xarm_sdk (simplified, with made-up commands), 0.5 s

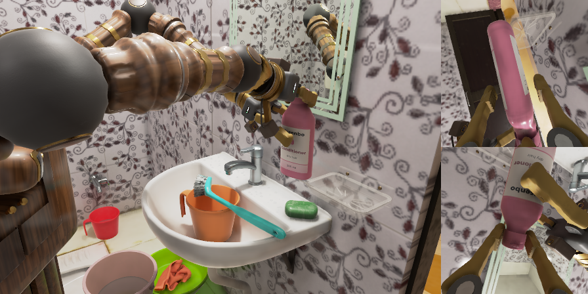R 573 292 1040, 53 77 -36, -82 57 -2, 37. L 575 297 963, 76 -50 -42, 57 82 6, 70. Camera 505 -369 1182, -13 92 -36, 99 14 0
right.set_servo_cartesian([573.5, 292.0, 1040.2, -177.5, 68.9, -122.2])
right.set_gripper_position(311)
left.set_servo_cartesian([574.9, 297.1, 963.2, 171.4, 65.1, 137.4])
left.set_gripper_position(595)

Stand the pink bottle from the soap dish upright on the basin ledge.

right.set_servo_cartesian([543.2, 305.8, 1042.5, -179.2, 65.2, -118.6])
right.set_gripper_position(213)
left.set_servo_cartesian([542.0, 306.8, 960.9, 180.2, 61.9, 148.8])
